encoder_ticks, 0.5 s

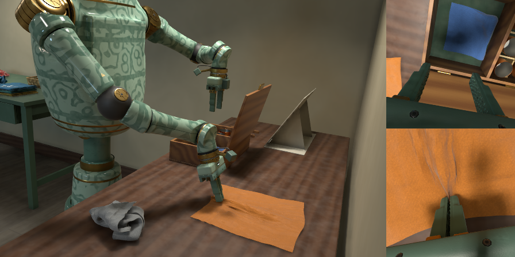R joints 46 -1 -75 52 46 -73 81, 499 1 22, 35 0 -94, 2 -100 0, 2. L joints 39 64 -47 126 108 -118 93, 342 297 240, 1 -1 -100, -1 100 -1, 61. Torso joints 481. Base. Camera 822 -898 516, -42 87 -28, 89 45 7
2568,2035,1190,2645,2566,1219,2966,2,2487,2771,1511,3484,3275,710,3108,61,481,0,0,2048

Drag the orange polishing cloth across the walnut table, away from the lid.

2490,2115,1166,2875,2536,1084,3113,1,2489,2771,1511,3484,3277,709,3109,61,480,0,0,2048
